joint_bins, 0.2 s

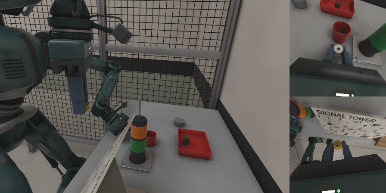R joints 111 45 -89 88 105 -106 -157, 484 -245 1084, 0 1 -100, 37 -93 -1, 27. L joints 70 29 -108 106 6 -74 -76, 521 88 784, 81 -1 -58, -1 -100 0, 24. Torso joints 346. Base. Camera 657 -506 1217, -16 92 -36, 98 19 5

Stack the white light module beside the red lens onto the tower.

128 128 128 128 128 128 128 0 131 128 127 130 130 127 128 30 128 128 128 128
